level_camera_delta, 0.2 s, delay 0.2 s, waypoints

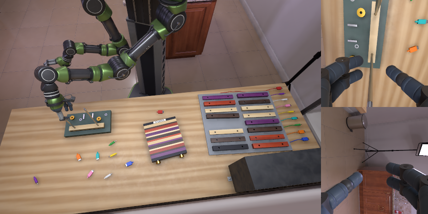R -769 956 804, -90 26 -36, -24 -97 -10, 34, tips 0 -26 146, 12 25 146, -12 25 146. L -479 822 405, 0 100 -1, 11 -1 -99, 33, tips 0 26 145, 12 -25 146, -12 -25 146. Base. Camera 1923, 0 88 47, 100 0 0

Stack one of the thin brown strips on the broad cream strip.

R500500500500500500499t500500499i500500499m500500499 L565460415452496487499t500500500i500500500m500500500 B500500500
